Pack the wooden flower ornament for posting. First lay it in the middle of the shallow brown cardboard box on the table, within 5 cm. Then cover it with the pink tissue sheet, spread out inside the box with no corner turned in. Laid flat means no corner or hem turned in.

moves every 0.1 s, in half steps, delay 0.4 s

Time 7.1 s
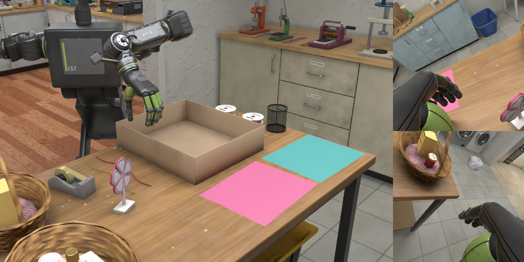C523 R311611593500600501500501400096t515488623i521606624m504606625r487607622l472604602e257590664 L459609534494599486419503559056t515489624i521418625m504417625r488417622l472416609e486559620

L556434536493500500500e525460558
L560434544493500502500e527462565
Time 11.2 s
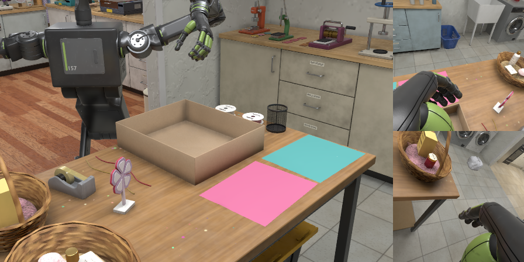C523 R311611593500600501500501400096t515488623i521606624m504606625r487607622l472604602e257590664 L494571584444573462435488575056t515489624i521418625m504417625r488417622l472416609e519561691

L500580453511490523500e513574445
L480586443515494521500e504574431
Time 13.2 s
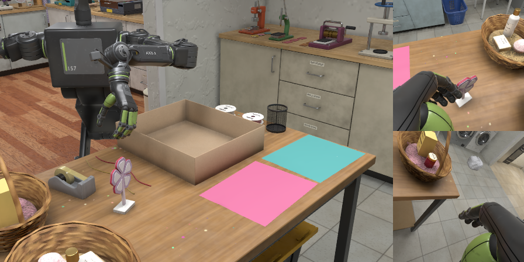C523 R311611593500600501500501400096t515488623i521606624m504606625r487607622l472604602e257590664 L439615532452584475425476561056t515489624i521418625m504417625r488417622l472416609e489582616

L500496500498500499500
hold
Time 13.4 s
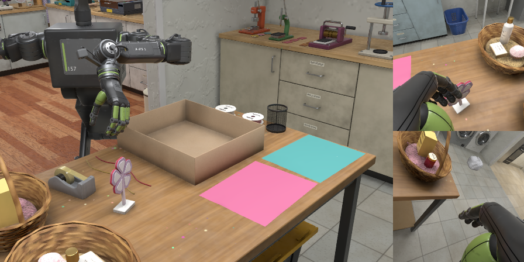C523 R311611593500600501500501400096t515488623i521606624m504606625r487607622l472604602e257591664 L434612529461588471423487562056t515489624i521418625m504417625r488417622l472416609e485578614

hold
hold
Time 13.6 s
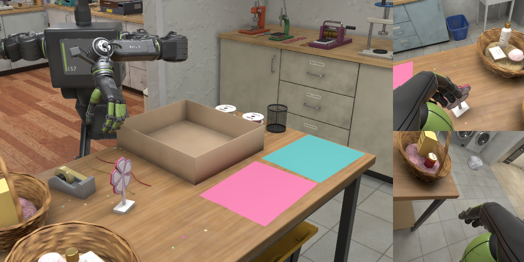C523 R311611593500600501500501400096t515488623i521606624m504606625r487607622l472604602e257591664 L432610528465588469422491562056t515489624i521418625m504417625r488417622l472416609e483576613

hold
L502498504
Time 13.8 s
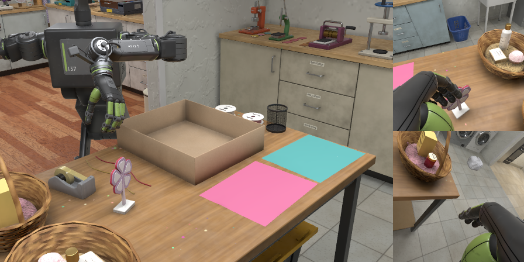C523 R311611593500600501500501400096t515488623i521606624m504606625r487607622l472604602e257591664 L432610528466588468422492562056t515489624i521418625m504417625r488417622l472416609e482576613

L504498505
hold
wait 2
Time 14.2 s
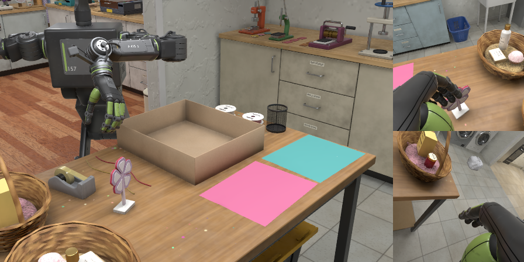C523 R311611593500600501500501400096t515488623i521606624m504606625r487607622l472604602e257591664 L432610528466588468422492562056t515489624i521418625m504417625r488417622l472416609e482576613

L527506487508488493500t500495500i500502500m500501500r500503500l500503500
L551516471513478485500t500487499i500506499m500503499
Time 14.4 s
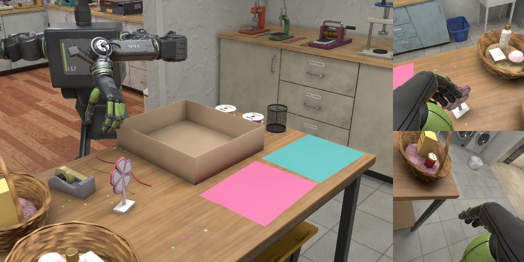C523 R311611593500600501500501400096t515488623i521606624m504606625r487607622l472604602e257591664 L432610528466588468422492562056t515489624i521418625m504417625r488417622l472416609e482576613

L560520462515474483500t500494500i500503500m500502500
L557522463513474482500t501488499i500506500m500504500r500502500l500501500
L549526467512476484500t500505500i500499500r500502500
